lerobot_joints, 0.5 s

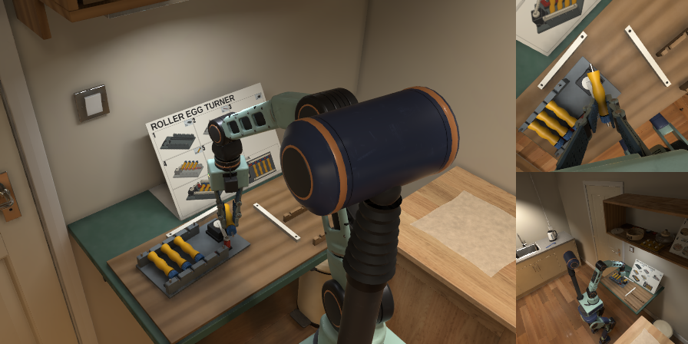R joints 15 21 16 104 -7 55 28, 495 -15 107, 0 0 -100, -40 -91 0, 19. Torso joints 300. Camera -390 561 1030, 64 -49 -59, -60 -80 1
{"j1.pos": 14.9, "j2.pos": 21.4, "j3.pos": 16.0, "j4.pos": 104.2, "j5.pos": -7.0, "j6.pos": 55.4, "j7.pos": 27.9, "grip.pos": 14, "t1.pos": 299.8}

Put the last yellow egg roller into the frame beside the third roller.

{"j1.pos": 11.7, "j2.pos": 24.8, "j3.pos": 22.6, "j4.pos": 102.9, "j5.pos": -11.2, "j6.pos": 54.0, "j7.pos": 9.4, "grip.pos": 8, "t1.pos": 299.8}
